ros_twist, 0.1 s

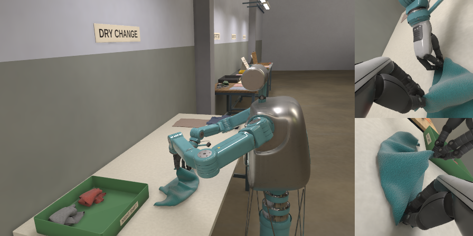R 490 50 817, 1 4 -100, 37 93 4, 0, tips 15 37 125, 21 50 125, 6 51 126. L 507 176 900, 3 -5 -100, -49 87 -5, 0, tips 15 -35 125, 22 -48 125, 6 -46 124. Base. Camera -5 1443 1539, 35 -90 -26, -93 -35 -5

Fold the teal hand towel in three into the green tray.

right_twist: {linear: {x: 0.005, y: 0.009, z: -0.009}, angular: {x: 0.00, y: 0.00, z: 0.00}}
right_gripper: {position: 0.000}
right_thumb: {thumb_x: 0.000, thumb_y: 0.000, thumb_z: 0.000}
right_index: {index_x: 0.000, index_y: 0.000, index_z: 0.000}
right_middle: {middle_x: 0.000, middle_y: 0.000, middle_z: 0.000}
left_twist: {linear: {x: 0.000, y: 0.000, z: 0.000}, angular: {x: 0.00, y: 0.00, z: 0.00}}
left_gripper: {position: 0.000}
left_thumb: {thumb_x: 0.000, thumb_y: 0.000, thumb_z: 0.000}
left_index: {index_x: 0.000, index_y: 0.000, index_z: 0.000}
left_middle: {middle_x: 0.000, middle_y: 0.000, middle_z: 0.000}
cmd_vel: {linear: {x: 0.000, y: 0.000}, angular: {z: 0.00}}
